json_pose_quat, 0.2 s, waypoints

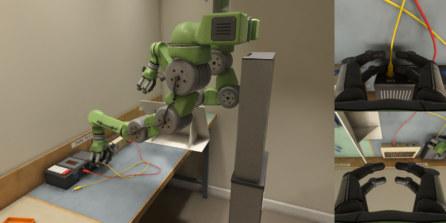R 503 -230 355, 42 -3 -91, 1 100 -3, 20, tips 18 -18 131, 18 18 131, -18 18 131, -18 -17 131. L 596 74 28, 2 0 -100, 1 100 0, 18, tips 19 17 131, 18 -17 131, -18 -17 131, -18 17 131. Base. Camera -179 914 660, 41 -86 -31, -91 -42 -2
{"right": {"position": [0.503, -0.230, 0.355], "rotation": [0.217, 0.000, 0.976, -0.015], "gripper": 0.020, "thumb": [0.018, -0.018, 0.131], "index": [0.018, 0.018, 0.131], "middle": [-0.018, 0.018, 0.131], "ring": [-0.018, -0.017, 0.131]}, "left": {"position": [0.596, 0.074, 0.028], "rotation": [0.012, 0.005, 1.000, 0.000], "gripper": 0.018, "thumb": [0.019, 0.017, 0.131], "index": [0.018, -0.017, 0.131], "middle": [-0.018, -0.017, 0.131], "ring": [-0.018, 0.017, 0.131]}, "base": [0.000, 0.000, 0.000]}

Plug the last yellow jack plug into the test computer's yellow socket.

{"right": {"index": [0.018, 0.017, 0.131], "middle": [-0.018, 0.017, 0.130]}, "left": {"position": [0.596, 0.074, 0.036], "gripper": 0.017, "middle": [-0.018, -0.016, 0.130]}}
